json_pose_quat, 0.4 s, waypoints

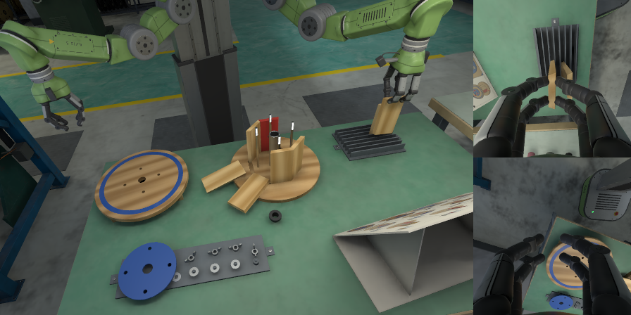R 175 -556 212, 0 0 -100, -10 99 0, 24, tips 19 -20 147, 18 20 146, -18 20 147, -18 -20 146. L 578 375 194, 1 0 -100, -92 39 -1, 5, tips 19 10 146, 18 -11 146, -18 -11 146, -18 11 145. Base. Camera 1041 -330 660, -68 25 -68, 42 90 -9
{"right": {"position": [0.175, -0.556, 0.212], "rotation": [0.001, 0.050, -0.999, 0.000], "gripper": 0.024, "thumb": [0.019, -0.020, 0.147], "index": [0.018, 0.020, 0.146], "middle": [-0.018, 0.020, 0.147], "ring": [-0.018, -0.020, 0.146]}, "left": {"position": [0.578, 0.375, 0.194], "rotation": [0.002, -0.554, 0.833, -0.002], "gripper": 0.005, "thumb": [0.019, 0.010, 0.146], "index": [0.018, -0.011, 0.146], "middle": [-0.018, -0.011, 0.146], "ring": [-0.018, 0.011, 0.145]}, "base": [0.000, 0.000, 0.000]}

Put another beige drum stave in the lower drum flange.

{"right": {"ring": [-0.018, -0.021, 0.146]}, "left": {"position": [0.561, 0.285, 0.202], "rotation": [0.000, -0.323, 0.946, -0.002], "gripper": 0.000, "thumb": [0.018, -0.013, 0.132], "index": [0.018, 0.023, 0.125], "middle": [-0.018, 0.023, 0.125], "ring": [-0.018, -0.022, 0.125]}}
